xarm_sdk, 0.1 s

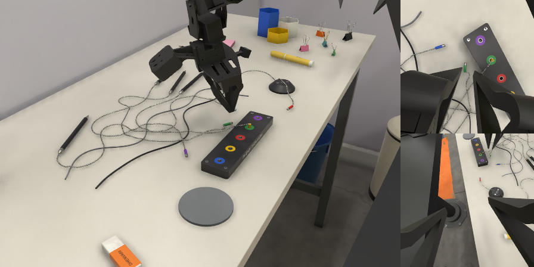R 347 -171 182, -4 66 -75, 99 11 5, 66. L 469 143 49, -9 -22 -97, -76 65 -8, 19. Camera 140 701 392, 49 -69 -53, -82 -57 0
right.set_servo_cartesian([347.2, -171.2, 182.2, 176.5, -41.1, 98.8])
right.set_gripper_position(850)
left.set_servo_cartesian([469.4, 142.9, 49.4, -175.5, -13.2, -131.5])
left.set_gripper_position(242)

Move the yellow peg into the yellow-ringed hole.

left.set_servo_cartesian([461.2, 142.9, 58.6, -174.3, -7.5, -136.7])
left.set_gripper_position(240)
